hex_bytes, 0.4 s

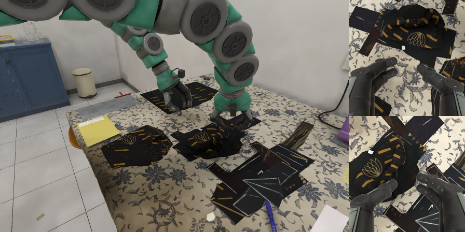R 170 333 494, 19 92 34, 98 -14 -16, 34, tips 0 -26 145, 12 25 146, -12 25 147. L 26 341 621, 47 86 -20, -59 14 -80, 35, tips 0 27 146, 12 -25 146, -12 -25 146. Camera 1180, -1 52 86, 100 1 0

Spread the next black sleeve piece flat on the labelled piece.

7FF801800800800801B9F8008008008008008008008008009BCAAB9A767D6ED884B8F800800800800800800800800800
